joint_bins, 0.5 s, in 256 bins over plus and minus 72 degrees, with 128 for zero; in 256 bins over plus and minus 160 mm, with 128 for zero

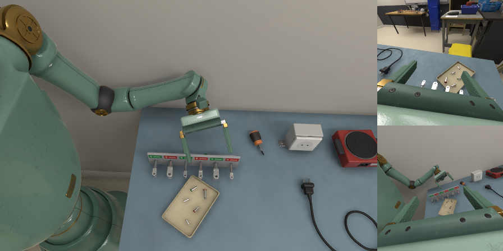R joints 31 45 -11 94 -86 96 -91, 464 -221 328, 6 98 -18, 99 -8 -8, 110. L joints 21 7 4 91 103 -103 128, 505 122 164, 27 -88 -39, -95 -18 -25, 110. Torso joints 391. Camera 458 -219 865, -2 53 -85, 100 4 0

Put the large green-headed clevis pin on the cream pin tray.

128 128 128 128 128 128 128 255 141 125 130 116 116 81 155 255 128
